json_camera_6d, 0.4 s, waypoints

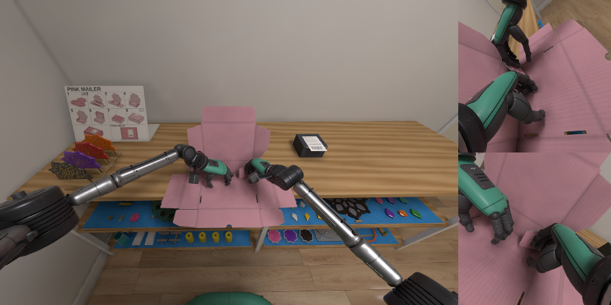R 85 102 648, -29 58 76, -20 -81 55, 25, tips 15 27 124, 21 67 125, 4 67 125, -12 68 122, -27 70 109. L -42 133 644, 0 73 68, -97 17 -18, 51, tips 15 -14 124, 21 -78 125, 4 -81 125, -12 -81 122, -28 -83 109. Base. Head 0 37. Camera 547, 0 -74 -67
{"right": {"position": [0.085, 0.102, 0.648], "rotation": [-0.936, -0.011, -0.352, -0.196, -0.813, 0.548], "gripper": 0.025, "thumb": [0.015, 0.027, 0.124], "index": [0.021, 0.067, 0.125], "middle": [0.004, 0.067, 0.125], "ring": [-0.012, 0.068, 0.122], "little": [-0.027, 0.070, 0.109]}, "left": {"position": [-0.042, 0.133, 0.644], "rotation": [0.247, 0.657, -0.712, -0.969, 0.169, -0.181], "gripper": 0.051, "thumb": [0.015, -0.014, 0.124], "index": [0.021, -0.078, 0.125], "middle": [0.004, -0.081, 0.125], "ring": [-0.012, -0.081, 0.122], "little": [-0.028, -0.083, 0.109]}, "base": [0.000, 0.000, 0.000], "head": [0.001, 0.649]}

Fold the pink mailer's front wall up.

{"right": {"position": [0.146, 0.104, 0.621], "rotation": [-0.934, -0.011, -0.357, -0.238, -0.726, 0.646], "gripper": 0.026, "thumb": [0.014, 0.027, 0.124], "index": [0.021, 0.067, 0.125], "middle": [0.004, 0.067, 0.126], "ring": [-0.012, 0.067, 0.122], "little": [-0.027, 0.070, 0.109]}, "left": {"position": [-0.044, 0.142, 0.650], "rotation": [0.251, 0.653, -0.714, -0.968, 0.163, -0.191], "gripper": 0.050, "thumb": [0.017, -0.015, 0.124], "index": [0.020, -0.079, 0.125], "middle": [0.004, -0.081, 0.125], "ring": [-0.012, -0.081, 0.122], "little": [-0.028, -0.082, 0.109]}, "base": [0.000, 0.000, 0.000], "head": [0.002, 0.649]}
